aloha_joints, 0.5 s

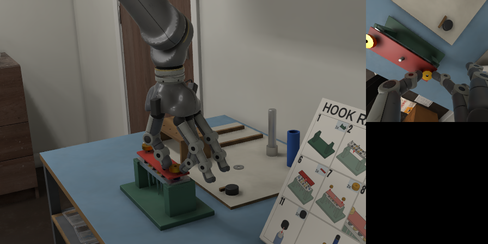R joints 6 33 -29 114 12 45 2, 482 -252 126, 0 -1 -100, 44 -90 1, 21, tips 0 -23 176, 30 100 174, 0 21 178, -30 100 174. Torso joints 772. Base. Camera -24 -1138 540, 49 82 -31, 85 -53 -5
[0.109, 0.571, -0.509, 1.992, 0.217, 0.788, 0.027, 0.14, 0.000, -0.023, 0.176, 0.030, 0.100, 0.174, 0.000, 0.021, 0.178, -0.030, 0.100, 0.174, 0.772, 0.000, 0.000, 0.000]

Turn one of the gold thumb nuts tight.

[-0.113, 0.673, -0.798, 1.993, 0.442, 0.899, 0.889, 0.04, 0.000, -0.014, 0.173, 0.030, 0.096, 0.176, 0.000, 0.005, 0.173, -0.030, 0.096, 0.176, 0.772, 0.000, 0.000, 0.000]
